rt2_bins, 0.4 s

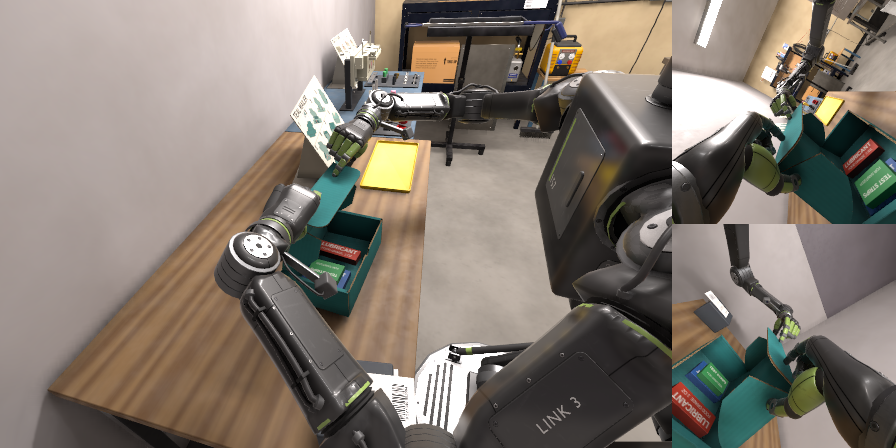R 509 -79 220, 34 60 -72, -17 80 58, 39, tips 16 9 125, 14 83 125, 7 44 74, -10 40 66, -21 39 59. L 513 104 225, 33 -61 -72, 21 79 -57, 38, tips 15 -10 124, 15 -82 125, 6 -43 74, -10 -40 66, -21 -39 60. Base. Camera 272 514 592, 30 -71 -63, -93 -35 -5

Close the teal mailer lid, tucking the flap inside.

0 99 130 107 100 91 143 199 128 130 128 128 126 128 128 128 124 128 128 125 128 128 126 100 127 107 156 92 114 162 128 128 128 128 128 128 128 128 128 128 128 128 128 128 128 128 128 128
